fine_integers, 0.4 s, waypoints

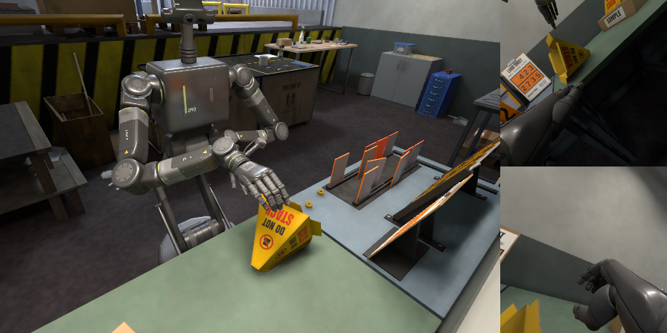R 654 -107 1052, 74 12 -67, 67 -23 70, 36, tips 13 21 122, 24 73 128, 3 70 125, -13 69 122, -28 71 109. L 292 36 809, 26 -5 -97, -95 19 -26, 29, tips 55 -104 74, 27 -144 97, 4 -153 102, -18 -145 97, -40 -123 85. Base. Camera 1018 -504 1487, -66 54 -53, 62 79 3
65389,-10671,105224,19463,16277,9729,3550,1329,2062,12244,2392,7255,12754,266,6969,12500,-1251,6931,12151,-2781,7106,10945,29154,3598,80905,-18700,22885,-3008,2943,5547,-10391,7440,2651,-14353,9695,409,-15314,10166,-1796,-14494,9701,-3990,-12309,8533,0,0,0

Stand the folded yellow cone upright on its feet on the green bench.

63847,-8453,105710,24993,13018,7931,3711,1349,2043,12338,2143,7221,12578,324,7214,12518,-1240,7244,12146,-2788,7400,10882,29113,3603,80919,-18702,22887,-3017,2946,5543,-10398,7458,2624,-14357,9687,411,-15336,10238,-1776,-14497,9737,-3985,-12265,8565,0,-3,-3
